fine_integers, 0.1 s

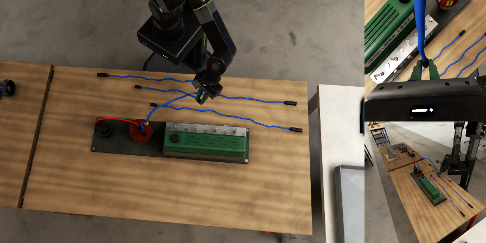R 322 374 177, 41 -8 -91, -18 -98 0, 16. Base. Camera 759 653 1434, -24 -21 -95, -59 81 -4
32226,37391,17655,30197,-2682,6508,1637,0,0,0

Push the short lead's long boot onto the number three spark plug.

34307,40242,17523,30064,-177,8961,41,-12,4,1
